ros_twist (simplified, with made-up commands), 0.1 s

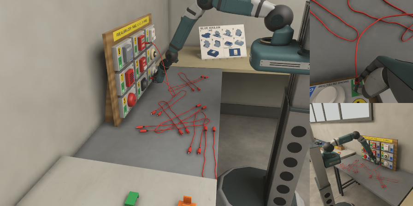R 725 -134 881, 79 -48 -37, -10 50 -86, 2, tips 16 34 124, 16 58 125, 7 44 65. Base. Camera 155 1236 1442, 34 -83 -45, -93 -36 -4

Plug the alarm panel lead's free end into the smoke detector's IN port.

twist: {linear: {x: 0.007, y: 0.006, z: 0.006}, angular: {x: 0.29, y: -0.02, z: -0.34}}
gripper: {position: 0.001}
thumb: {thumb_x: 0.000, thumb_y: 0.000, thumb_z: 0.000}
index: {index_x: 0.000, index_y: 0.000, index_z: 0.000}
middle: {middle_x: 0.000, middle_y: 0.000, middle_z: 0.000}
cmd_vel: {linear: {x: 0.000, y: 0.000}, angular: {z: 0.00}}
